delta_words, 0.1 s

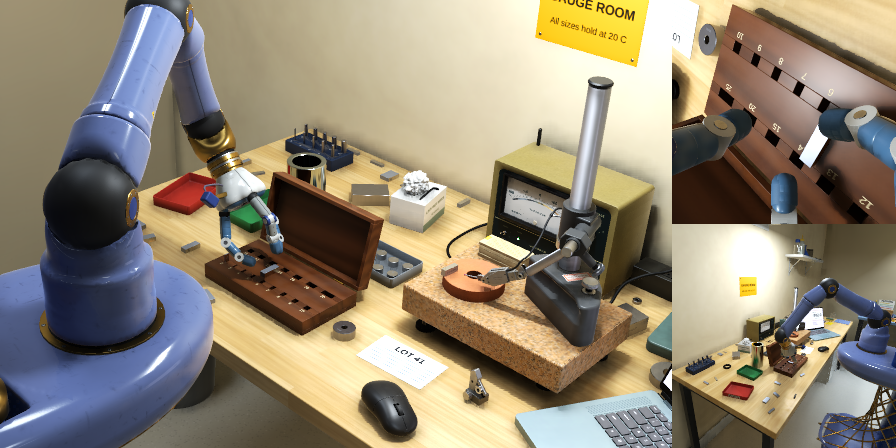R -92 863 1460, 47 76 -45, -44 64 62, 47, tips 0 -31 147, 28 16 146, -27 16 147. Base. Camera 942, 2 48 87, 100 -3 0

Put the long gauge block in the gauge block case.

R left 6 up 8 near 6 tipaway 14 cw 7 tipleft 8 close 1t500500500i500500500m500499500 B500500500
